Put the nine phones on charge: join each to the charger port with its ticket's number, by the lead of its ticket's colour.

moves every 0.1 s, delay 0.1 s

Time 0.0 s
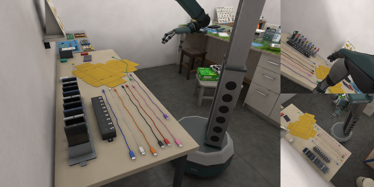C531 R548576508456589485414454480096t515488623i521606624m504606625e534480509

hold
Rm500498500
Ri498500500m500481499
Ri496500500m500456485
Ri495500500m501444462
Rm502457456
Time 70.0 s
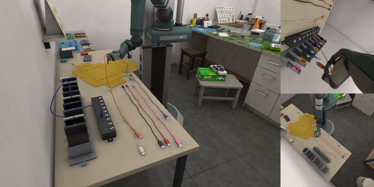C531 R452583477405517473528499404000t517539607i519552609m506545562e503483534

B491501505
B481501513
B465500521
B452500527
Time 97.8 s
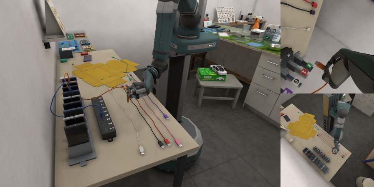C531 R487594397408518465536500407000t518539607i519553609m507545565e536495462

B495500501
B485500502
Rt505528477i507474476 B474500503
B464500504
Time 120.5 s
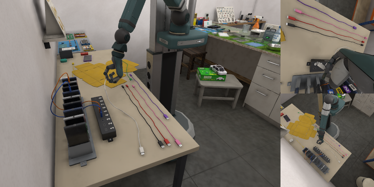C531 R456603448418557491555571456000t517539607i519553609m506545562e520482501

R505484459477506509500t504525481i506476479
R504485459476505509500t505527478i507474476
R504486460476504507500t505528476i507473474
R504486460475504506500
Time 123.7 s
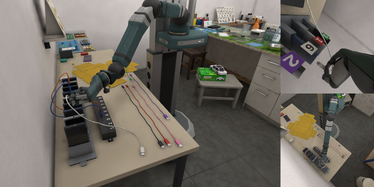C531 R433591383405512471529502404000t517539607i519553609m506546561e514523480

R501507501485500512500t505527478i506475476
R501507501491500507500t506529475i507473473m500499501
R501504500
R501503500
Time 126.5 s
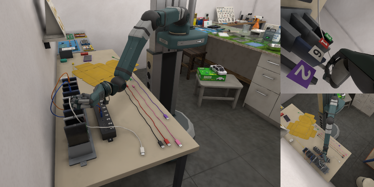C531 R434595383405494471530489405000t515540607i519553610m506544564e513536478

Rt502491501i499509499m500500506
Rt502490502i499510500m500500503
Rt500495500i499505500m500500502
Rt500499499i500501500m500500502
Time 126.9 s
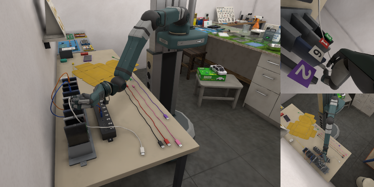C531 R434595383405494471530489405007t518531608i518563608m507544571e513536478

R501500500m500500502
R503500501m500500502
R507498503m500500502
R515493511500499500500
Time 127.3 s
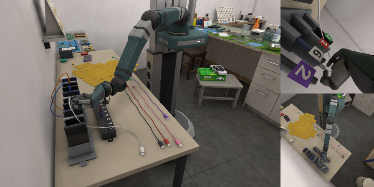C531 R434595384405494471530489405007t518532606i518563608m507543573e513536478

R525489520499499498500
R533489530498498490500
R537494537496498482500
R534500538495499476500
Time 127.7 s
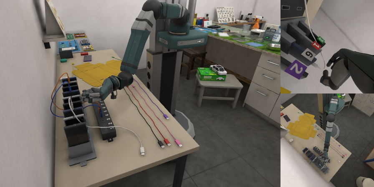C531 R444592391405500469531486406006t518532606i518563608m507543574e515521479

R529506535495500472500
R525508534494502470500
R525509534494503470500
R524509533495505471500
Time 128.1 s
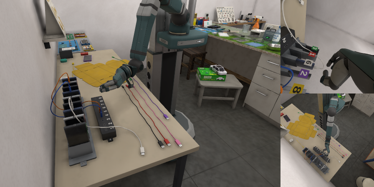C531 R459595409413538467520466408006t518532606i518563608m507543574e519500485

R522510532495506471500
R519510531494508471500
R515510530494509471500
R511510528495511472500
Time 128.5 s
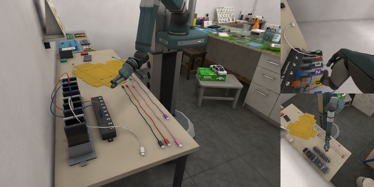C531 R468600421431565470498456410006t518532606i518563608m507543574e521493489

R508511526495512473500
R505510524495513474500
R502510523495515475500
R498510521495516475500
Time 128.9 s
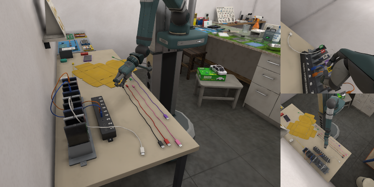C531 R473605434460588474460458419006t518532606i518563608m507543574e521487496

R495511520495517476500
R493511519495518477500
R492511519495519478500
R492511519495520479500
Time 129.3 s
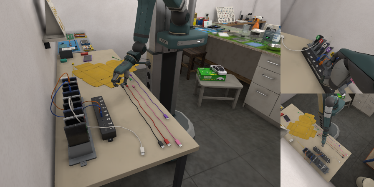C531 R473611442487596474428473436006t518532606i518563608m507543574e518486499

R492511519495520479500
R493511518495520481500
R493510517496519483500
R494508514497515486500
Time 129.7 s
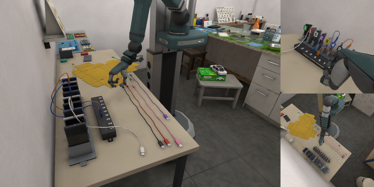C531 R471615448505595469409492459006t518532606i518563608m507543574e515486501

R495505510498511491500
R497503506499506495500
hold
hold
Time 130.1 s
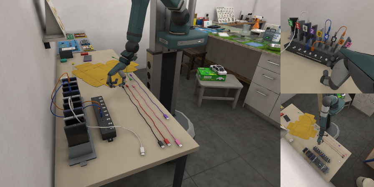C531 R469618453514593465403505476006t518532606i518563608m507543574e513487503

hold
B502500500
B510500500
B521500500
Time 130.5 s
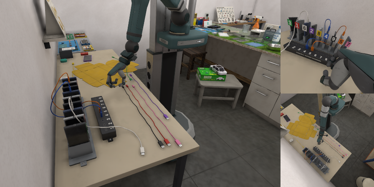C531 R470617452514593465403505476006t518532606i518563608m507543574e514487501

B532500499
B542500499
B551500499
B557500500
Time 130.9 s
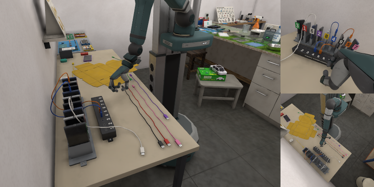C531 R475617438514593465403505476006t518532606i518563608m507543574e518487491

B562500500
B566500500
B567500500
B567500500
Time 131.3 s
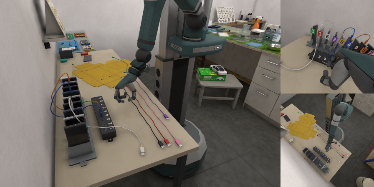C531 R486618413514593465403505476006t518532606i518563608m507543574e528487466

B564500500
B560500501
B554500501
B546500500
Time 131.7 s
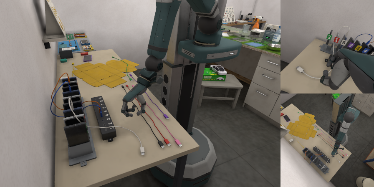C531 R496618388514593465403505476006t518532606i518563608m507543574e539487441

B537500500
B527500500
B516500500
hold
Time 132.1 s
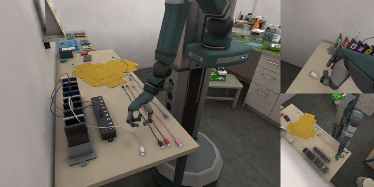C531 R502618374514593465403505476006t518532606i518563608m507543574e546487425

hold
hold
hold
R501500499
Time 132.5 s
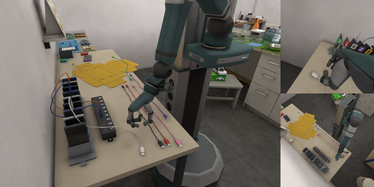C531 R502618374514593465403505476006t518532606i518563608m507543574e546487424

hold
hold
hold
R500512498500499500500
